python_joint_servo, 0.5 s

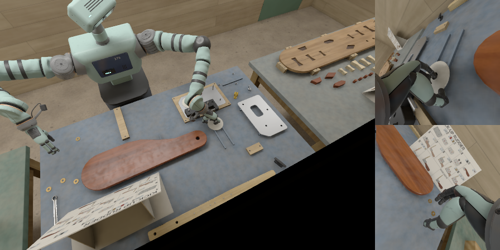R joints 65 111 -49 123 108 -58 44, 464 -355 152, 1 0 -100, 98 21 1, 51, tips 13 7 105, 18 71 106, 4 71 106. L joints 95 72 -100 95 88 -91 140, 579 379 6, 1 0 -100, -50 -87 0, 18, tips 14 -18 90, 14 -60 91, 5 -37 53. Torso joints 191. Base. Camera 1007 71 845, -48 19 -85, 40 91 -3
right.servo_j([1.142, 1.936, -0.864, 2.151, 1.881, -1.017, 0.763])
right.gripper.move(0.051)
right.move_thumb(0.013, 0.007, 0.105)
right.move_index(0.018, 0.071, 0.106)
right.move_middle(0.004, 0.071, 0.106)
left.servo_j([1.662, 1.253, -1.738, 1.659, 1.534, -1.581, 2.449])
left.gripper.move(0.018)
left.move_thumb(0.014, -0.018, 0.090)
left.move_index(0.014, -0.060, 0.091)
left.move_middle(0.005, -0.037, 0.053)
torso.move(0.191)
base.move(0.000, 0.000, 0.000)

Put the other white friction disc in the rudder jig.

right.servo_j([1.143, 1.938, -0.863, 2.153, 1.882, -1.018, 0.764])
right.move_index(0.018, 0.072, 0.106)
right.move_middle(0.004, 0.072, 0.106)
left.servo_j([1.658, 1.251, -1.739, 1.657, 1.531, -1.578, 2.450])
left.gripper.move(0.026)
left.move_thumb(0.014, -0.013, 0.090)
left.move_index(0.014, -0.065, 0.092)
